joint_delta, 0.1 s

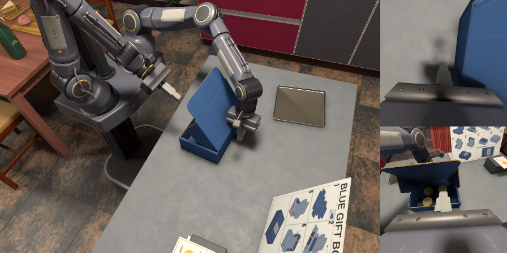R joints -76 30 -34 141 66 -39 -30, 401 -61 1066, 83 -3 -55, -3 -100 0, 0. L joints -3 78 32 49 -46 67 -57, 626 -8 892, -1 -17 -98, -100 3 0, 0. Torso joints 584. Base. Camera 830 -576 1759, -37 48 -79, 86 50 -10

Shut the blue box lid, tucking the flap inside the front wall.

R449477482424709539285500 L500499500502499497501500 B500500500
